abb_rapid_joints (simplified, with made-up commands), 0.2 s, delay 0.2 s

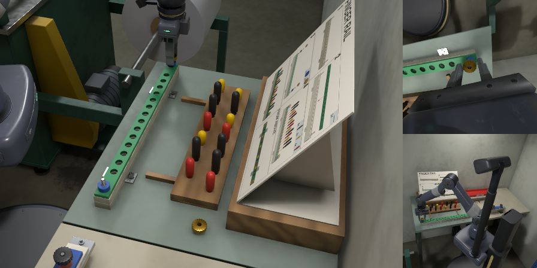R joints -28 52 78 0 50 -134, 510 238 71, 0 0 -100, 31 95 0, 36. Torso joints 514. Base. Camera 389 -804 745, 15 72 -67, 99 -16 4
MoveAbsJ [-28.0,52.4,77.8,-0.3,49.6,-134.0], v10, fine, tool0;
g_MoveTo 36.3;
Set_torso [514.1];
Set_base [0.0,0.0,0.0];

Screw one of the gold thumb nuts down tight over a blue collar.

MoveAbsJ [-28.0,52.5,77.6,-0.3,49.8,-134.2], v10, fine, tool0;
g_MoveTo 17.1;
Set_base [-0.2,0.0,0.0];
